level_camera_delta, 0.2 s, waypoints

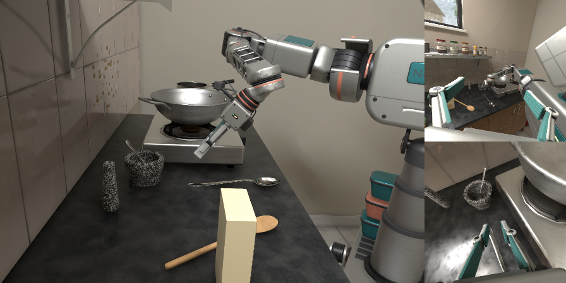R -9 328 870, -60 80 11, 18 1 98, 32. L 606 -74 633, -88 7 46, 47 12 88, 144. Camera 429, 2 33 94, 100 -6 0

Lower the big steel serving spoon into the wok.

R554522488499485487500 L500500500500500500500
